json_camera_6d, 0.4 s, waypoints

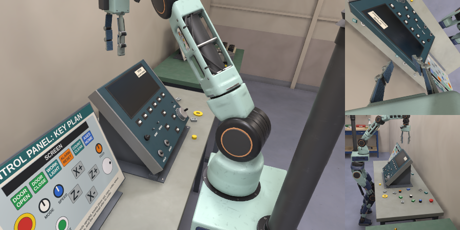R -207 -244 957, -9 88 47, 69 39 -61, 65. Base. Camera 1480, 9 -88 -47
{"arm": {"position": [-0.207, -0.244, 0.957], "rotation": [0.722, -0.270, 0.638, 0.687, 0.394, -0.611], "gripper": 0.065}, "base": [0.000, 0.000, 0.000]}

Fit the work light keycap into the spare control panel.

{"arm": {"position": [-0.206, -0.244, 0.958], "rotation": [0.721, -0.268, 0.638, 0.687, 0.394, -0.611], "gripper": 0.065}, "base": [0.003, 0.007, 0.000]}
